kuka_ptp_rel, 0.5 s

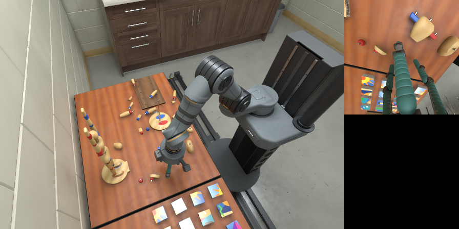R joints 2 -18 32 121 -17 28 48, 546 71 51, 8 -5 -100, -49 -87 1, 79. Torso joints 691. Base. Camera 668 411 920, -23 -56 -79, -93 37 0

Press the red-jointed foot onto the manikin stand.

PTP_REL {A1 -0.66, A2 0.54, A3 2.00, A4 -7.31, A5 -0.17, A6 6.18, A7 -4.83}
